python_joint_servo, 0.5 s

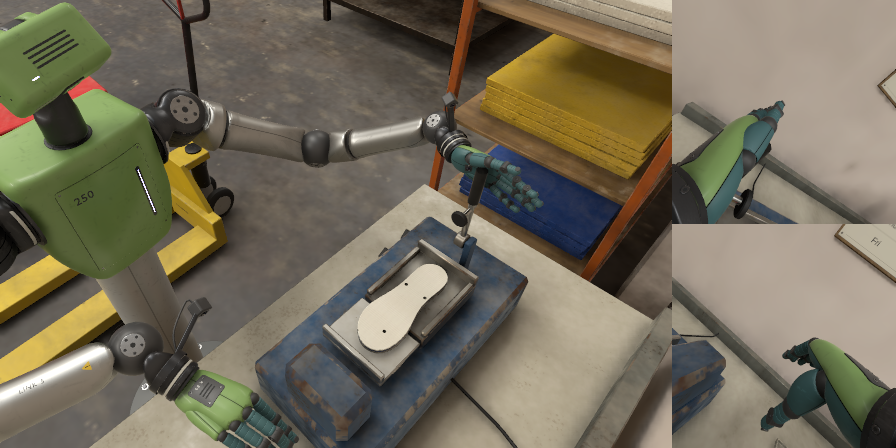R joints 94 51 -94 119 26 -62 80, 609 -141 303, 49 7 -87, 86 13 50, 95, tips 15 -9 124, 21 98 126, 4 102 126, -13 103 122, -28 102 104. L joints 45 46 -5 72 100 -54 31, 688 394 401, 33 -93 -14, -95 -32 -8, 28, tips 56 -103 74, 26 -140 101, 5 -153 102, -17 -145 97, -39 -121 88. Camera 842 -279 1024, -40 55 -74, 81 58 0
right.servo_j([1.635, 0.885, -1.647, 2.083, 0.458, -1.076, 1.396])
right.gripper.move(0.095)
right.move_thumb(0.015, -0.009, 0.124)
right.move_index(0.021, 0.098, 0.126)
right.move_middle(0.004, 0.102, 0.126)
right.move_ring(-0.013, 0.103, 0.122)
right.move_little(-0.028, 0.102, 0.104)
left.servo_j([0.788, 0.799, -0.079, 1.254, 1.751, -0.945, 0.546])
left.gripper.move(0.028)
left.move_thumb(0.056, -0.103, 0.074)
left.move_index(0.026, -0.140, 0.101)
left.move_middle(0.005, -0.153, 0.102)
left.move_ring(-0.017, -0.145, 0.097)
left.move_little(-0.039, -0.121, 0.088)

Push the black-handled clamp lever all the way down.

right.servo_j([1.634, 0.887, -1.647, 2.084, 0.458, -1.076, 1.395])
right.move_index(0.021, 0.102, 0.126)
right.move_middle(0.004, 0.103, 0.126)
left.servo_j([0.723, 0.826, -0.186, 1.494, 1.543, -0.839, 0.635])
left.gripper.move(0.029)
left.move_thumb(0.058, -0.103, 0.074)
left.move_index(0.027, -0.143, 0.097)
left.move_ring(-0.018, -0.145, 0.097)
left.move_little(-0.040, -0.123, 0.085)
